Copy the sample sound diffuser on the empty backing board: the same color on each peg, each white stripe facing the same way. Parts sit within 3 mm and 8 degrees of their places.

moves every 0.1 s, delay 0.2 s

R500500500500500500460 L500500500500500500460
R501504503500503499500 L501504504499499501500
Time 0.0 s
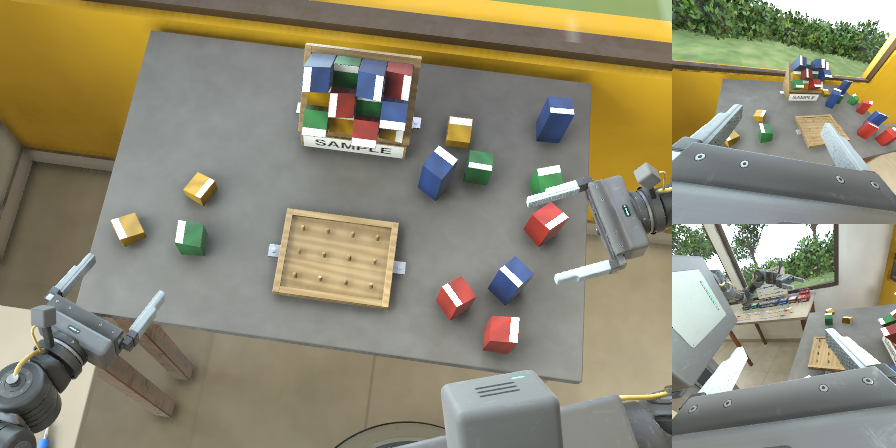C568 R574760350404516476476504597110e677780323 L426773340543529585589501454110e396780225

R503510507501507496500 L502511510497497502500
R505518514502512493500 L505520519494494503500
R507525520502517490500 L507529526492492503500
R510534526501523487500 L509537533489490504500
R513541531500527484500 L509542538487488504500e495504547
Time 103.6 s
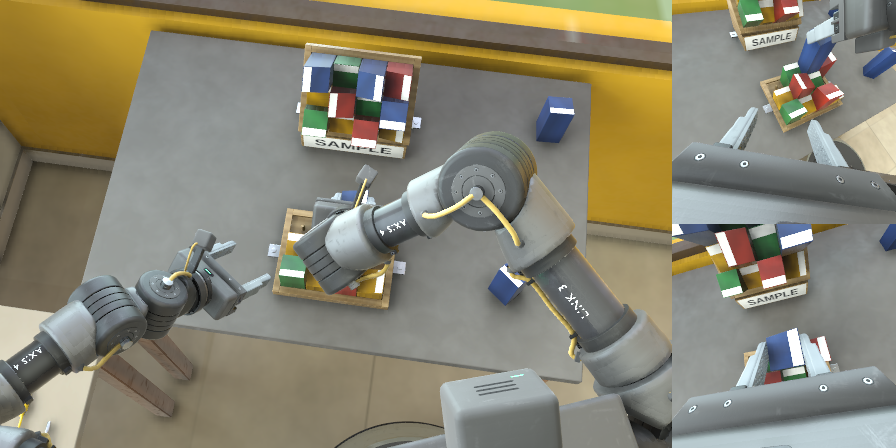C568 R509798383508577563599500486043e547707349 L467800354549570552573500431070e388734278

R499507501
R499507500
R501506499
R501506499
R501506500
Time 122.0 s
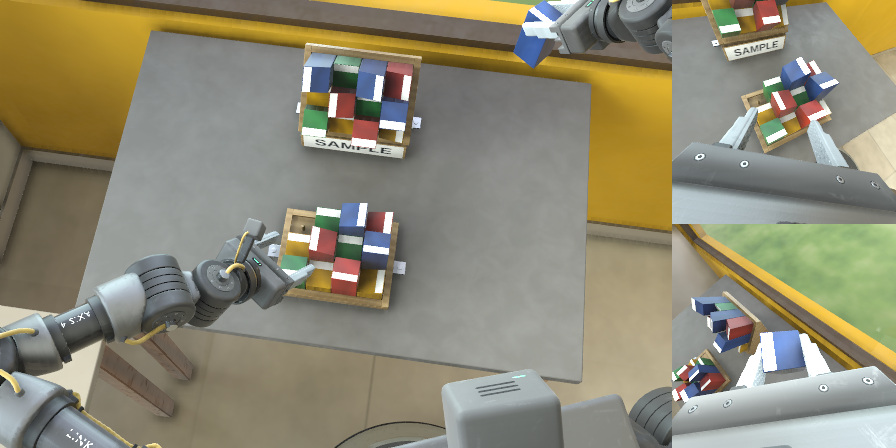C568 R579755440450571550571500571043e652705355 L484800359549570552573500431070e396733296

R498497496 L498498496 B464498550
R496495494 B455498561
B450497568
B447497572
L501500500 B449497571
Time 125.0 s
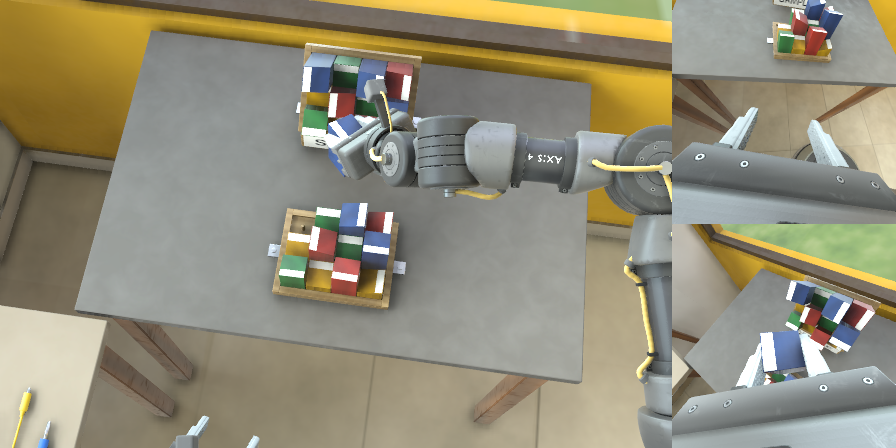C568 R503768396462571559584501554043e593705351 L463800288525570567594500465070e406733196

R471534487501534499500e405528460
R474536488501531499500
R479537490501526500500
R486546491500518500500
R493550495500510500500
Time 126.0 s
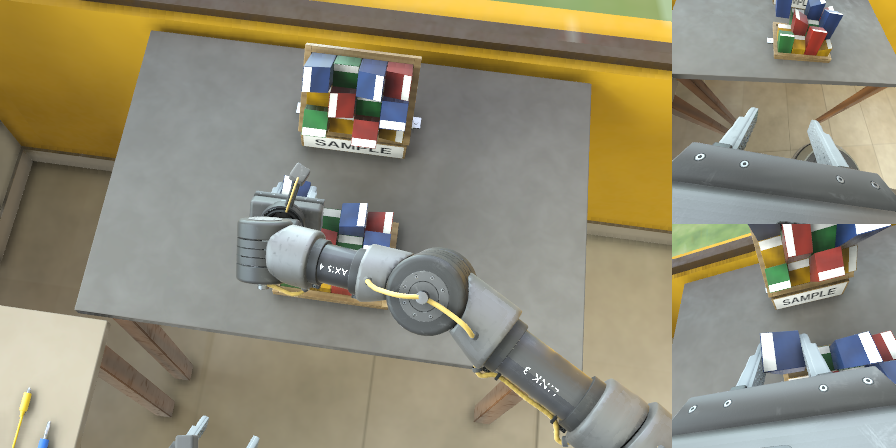C568 R485805389510571570599500487043e532734324 L463800288525570567594500465070e406733196

R500502499
hold
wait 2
R501501499
R502503498
R503504497
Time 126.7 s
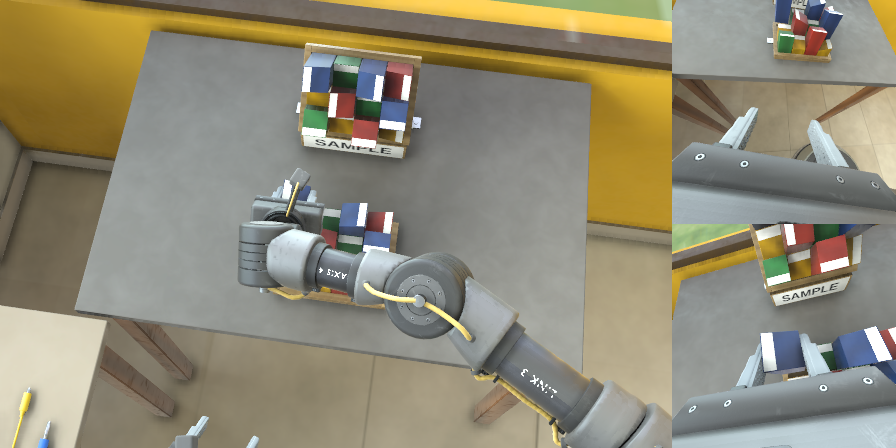C568 R485808389509571570599500487043e532737323 L463800288525570567594500465070e406733196

R503505497
R503505497
R503505497
R502504497
R502505498
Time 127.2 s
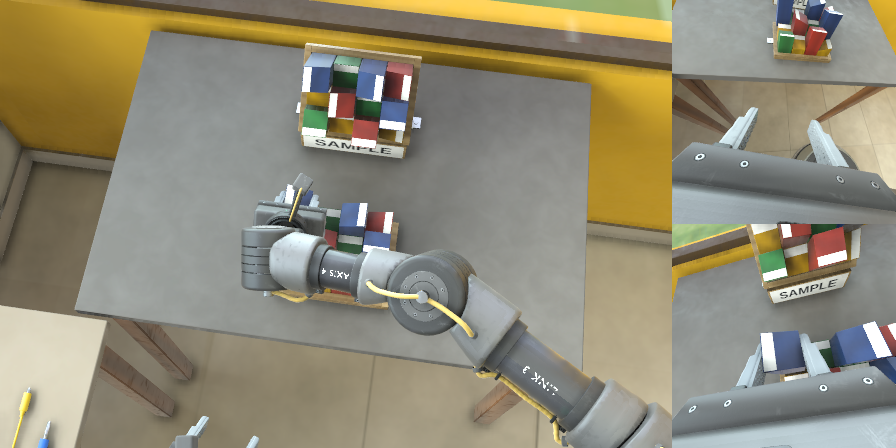C568 R486810387509571570599500487043e533738324 L463800288525570567594500465070e406733196

R501506498
R501506499
R500506500
R500506500
R500506500
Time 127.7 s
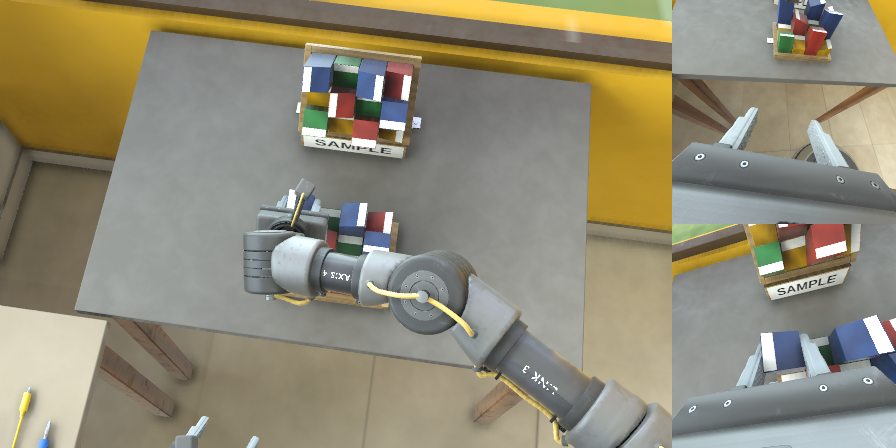C568 R487813386509571570599500487043e533739325 L463800288525570567594500465070e406733196

R500506500
R500506500
R500506500
R500505500
hold
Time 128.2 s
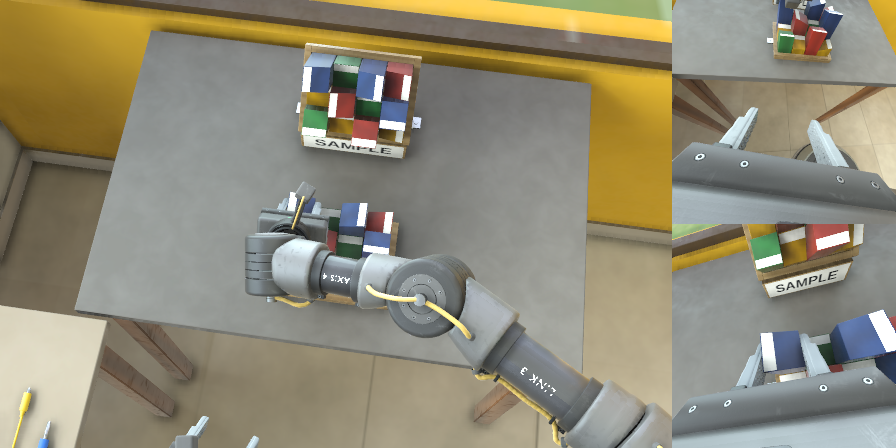C568 R487816387509571570599500487043e533741324 L463800288525570567594500465070e406733196

hold
hold
R500500501500500500500
hold
hold
R500500500
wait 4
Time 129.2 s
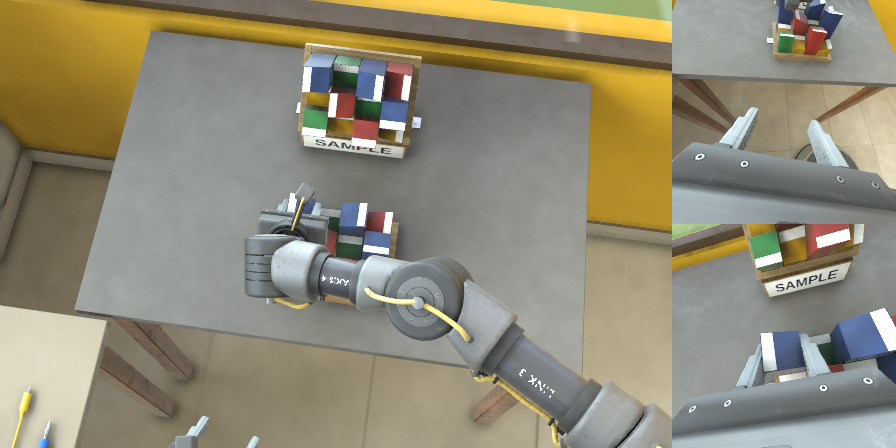C568 R487816387510570570599499487043e533742324 L463800288525570567594500465070e406733196

hold
R500500500500500500513
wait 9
R500495500
R500487500
R500475500
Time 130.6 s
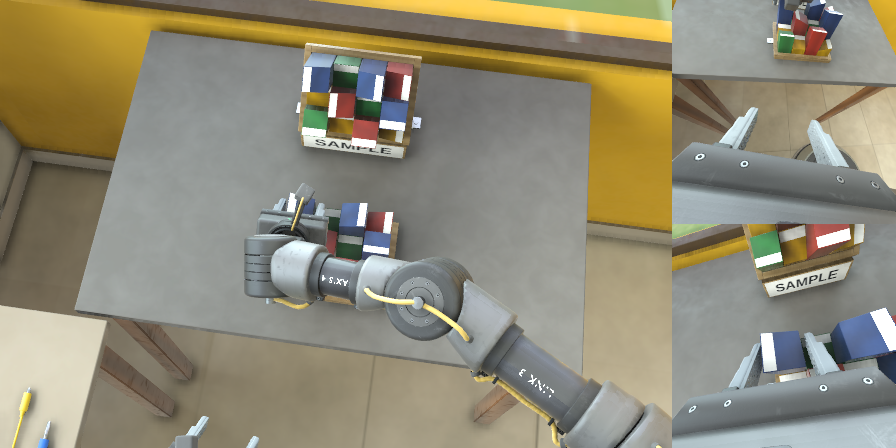C568 R487816387510570570599499487056e533742324 L463800288525570567594500465070e406733196

R500463500
R505455503500497501514
R512451507500492501500
R521459513500487500500
R528472517500482500500
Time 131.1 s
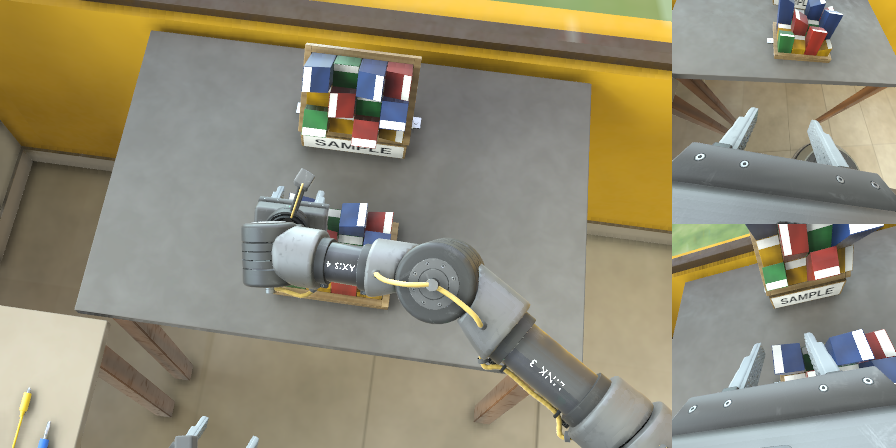C568 R487801387508570571599500489059e535733327 L463800288525570567594500465070e406733196

R531485519499480500500
R532493518499479500500
R531496517500479500500
R531498517500479500500e568489523
R530499516500480500500
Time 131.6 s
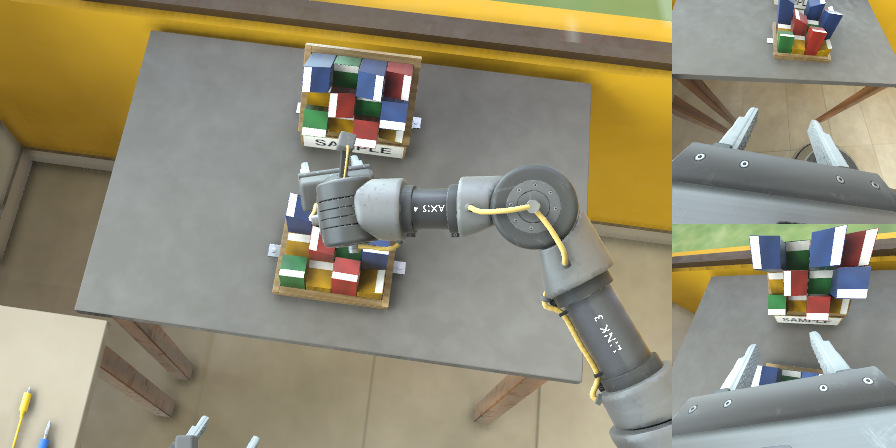C568 R500791395486570570598500519070e562717345 L463800288525570567594500465070e406733196

R527499514500482501500
R521500511500485501500
R516499509500489501500
R509499505500493500500
hold
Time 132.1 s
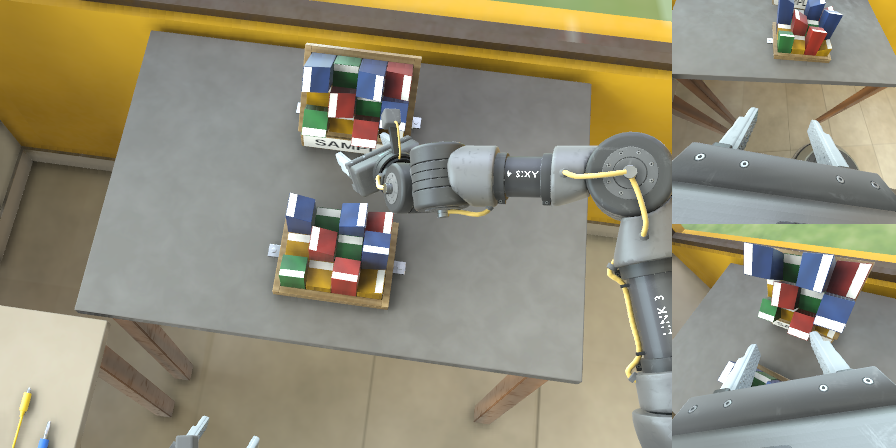C568 R513790402466570563588500547070e590715353 L463800288525570567594500465070e406733196

hold
hold
hold
hold
hold
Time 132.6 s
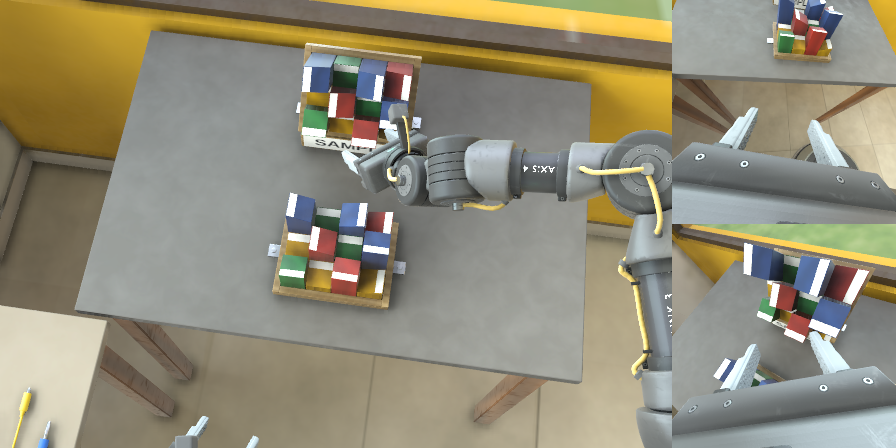C568 R514790403464570562586500551070e596715354 L463800288525570567594500465070e406733196

hold
hold
hold
hold
hold
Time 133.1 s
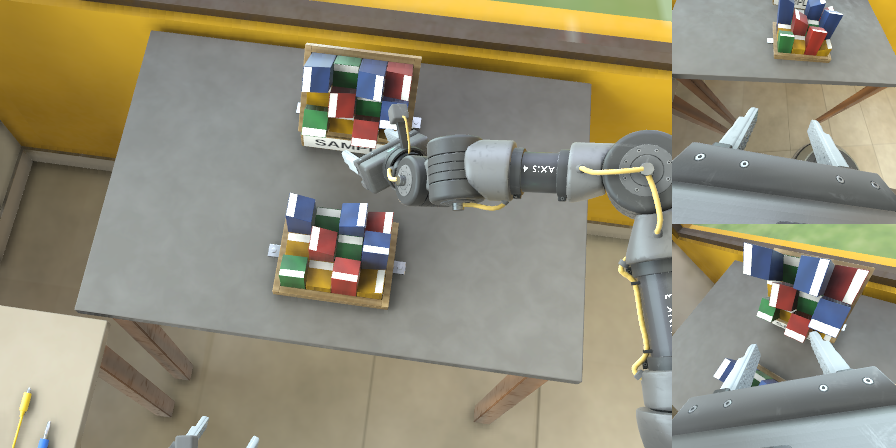C568 R514790403464570562586500550070e596715354 L463800288525570567594500465070e406733196

done
